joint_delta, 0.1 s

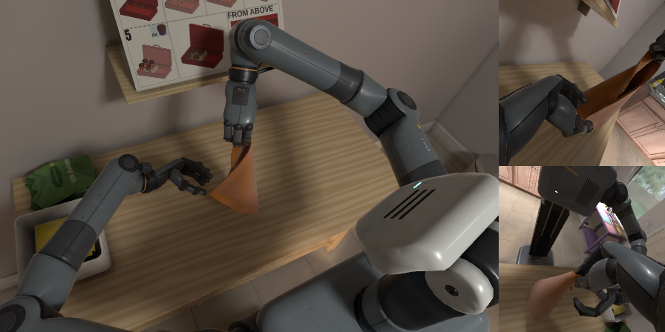R joints 77 43 -46 90 125 -106 -72, 493 -46 1160, -1 -2 -100, -82 57 0, 0, tips 15 38 125, 24 51 125, 6 52 126, -13 47 121. L joints 49 61 -56 97 136 -50 8, 510 50 999, -61 -68 -40, -78 59 18, 37, tips 17 -20 124, 26 -73 125, 6 -73 125, -15 -73 121. Torso joints 707. Base. Camera 66 227 1757, 48 -34 -81, -46 -88 10

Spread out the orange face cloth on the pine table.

R500500500500500500500501t507541478i498476489m500486492r500500500 L499500490519489518513501t500500500i500499500m500500500r500500500 B500500500
